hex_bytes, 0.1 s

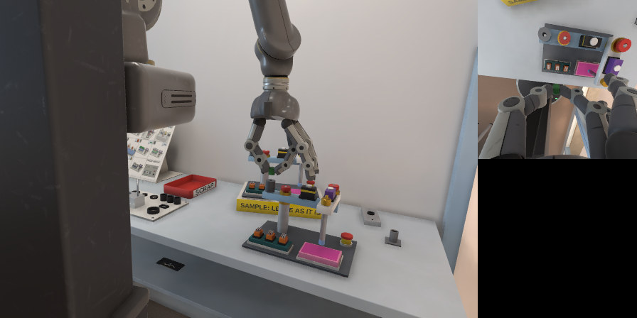R 89 165 698, 3 100 -1, 93 -3 -38, 9, tips 0 -19 175, 30 94 176, 0 13 177, -30 95 176. Base. Camera 385, 1 21 98, 100 -4 0

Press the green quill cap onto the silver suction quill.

7F29467A4800800800FF0800800800800800800800800800800800800800800800
